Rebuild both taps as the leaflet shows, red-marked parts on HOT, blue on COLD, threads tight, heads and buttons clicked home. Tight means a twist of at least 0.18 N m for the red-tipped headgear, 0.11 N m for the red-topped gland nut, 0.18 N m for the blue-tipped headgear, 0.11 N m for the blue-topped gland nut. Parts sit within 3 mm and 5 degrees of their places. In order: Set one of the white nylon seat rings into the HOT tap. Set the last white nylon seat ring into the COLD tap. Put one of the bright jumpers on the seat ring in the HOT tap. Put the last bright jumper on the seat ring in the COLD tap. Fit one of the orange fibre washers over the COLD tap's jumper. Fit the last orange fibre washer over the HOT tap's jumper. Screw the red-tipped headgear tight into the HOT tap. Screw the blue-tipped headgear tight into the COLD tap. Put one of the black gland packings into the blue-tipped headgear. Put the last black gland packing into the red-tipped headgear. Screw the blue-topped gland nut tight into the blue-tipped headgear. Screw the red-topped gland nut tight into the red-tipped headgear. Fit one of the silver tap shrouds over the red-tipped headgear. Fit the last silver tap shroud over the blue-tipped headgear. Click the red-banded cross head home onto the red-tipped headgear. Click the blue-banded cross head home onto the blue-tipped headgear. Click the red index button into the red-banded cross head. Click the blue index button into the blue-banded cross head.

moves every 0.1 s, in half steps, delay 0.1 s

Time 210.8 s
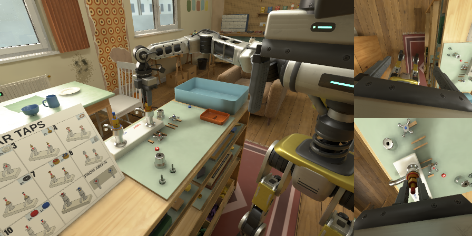C530 R465592441500600500568500427032e534531463 L539536303500600500438500578110e604492273

hold
R501500502500492500500
R501500502500456500500e501508502
R500500500500420500500
R500500500500402500500
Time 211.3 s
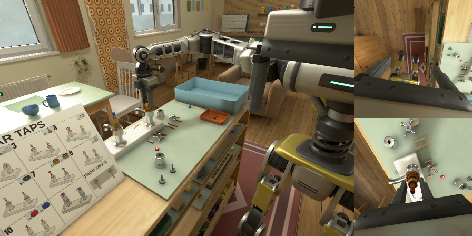C530 R466592441500600500582500443032e534532464 L539536303500600500438500578110e604492273

R501502502502398499500
R500500500500396500500
R499500498500396500500
R500500500500398500500
R500500500500398500500
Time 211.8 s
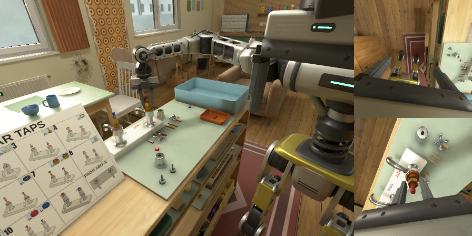C530 R465592441500600500594500533032e534532463 L539536303500600500438500578110e604492273

R500500500500396500500
R500500500500396500500e501508502
R500500500500398500500
R500500500500398500500
R501500502500396500500
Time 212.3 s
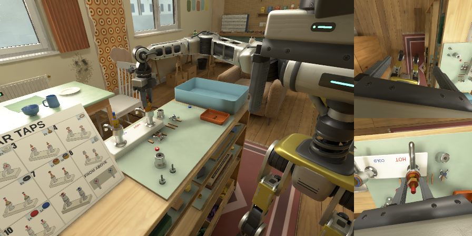C530 R465592441500600500528500596032e534533464 L539536303500600500438500578110e604492273

R500500500500396500500
R500500500500398500500
R500500500500398500500
R500500500500396500500
R500500500500396500500
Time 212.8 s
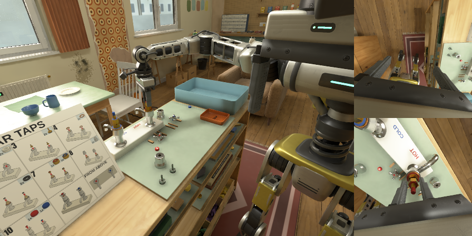C530 R466592441500600500446500584032e534533464 L539536303500600500438500578110e604492273

R500500500500398500500
R500500500500398500500e501510502
R500500500500396500500
R500500500500404500500
R500500500500440500500
